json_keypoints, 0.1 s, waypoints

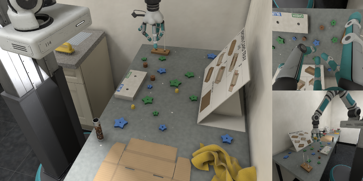R 348 451 1002, 0 -1 -100, 68 73 -1, 22, tips 0 -19 146, 109 -35 133, 11 15 146, -11 15 146, -109 -35 133. Base. Camera 818 -552 1568, -40 66 -64, 88 46 -7
{"arm": {"points": [348.6, 451.6, 1122.5, 333.9, 435.1, 1002.7, 362.5, 466.0, 1002.3], "thumb": [0.0, -19.2, 146.3], "index": [109.0, -35.4, 132.7], "middle": [11.1, 15.4, 146.4], "ring": [-11.1, 15.4, 146.4], "little": [-109.0, -35.4, 132.7]}, "base": [0.0, 0.0, 0.000]}

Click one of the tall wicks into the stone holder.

{"arm": {"points": [344.4, 507.2, 1117.3, 328.8, 491.8, 997.3, 360.2, 522.4, 997.3], "thumb": [0.0, -19.8, 146.6], "index": [112.6, -36.6, 128.4], "middle": [11.4, 16.6, 147.1], "ring": [-11.4, 16.5, 147.1], "little": [-112.6, -36.6, 128.4]}, "base": [0.6, -0.1, 0.000]}
